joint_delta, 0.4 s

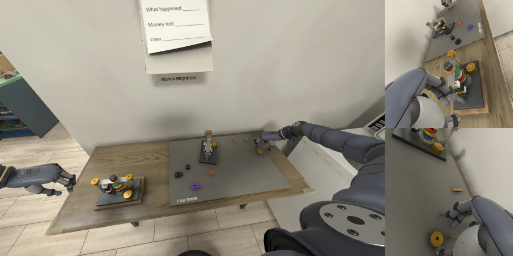R joints 50 82 -76 63 138 -49 -78, 459 -598 921, 0 -1 -100, 83 56 0, 35, tips 14 22 124, 24 72 125, 7 72 125, -10 41 66, -22 39 60. L joints 76 74 -82 94 123 -65 -68, 483 329 1044, 1 -7 -100, -20 98 -7, 18, tips 15 -30 124, 24 -63 126, 6 -63 125, -10 -40 66, -21 -39 60. Torso joints 789. Base. Camera 130 -30 1509, 71 -27 -65, -35 -94 0

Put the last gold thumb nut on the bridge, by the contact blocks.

R495495500494506501491501t500499500m500500500r500500500l500500499 L500500500500500500500501t500500500i500500500m500499500r500500500l500500500
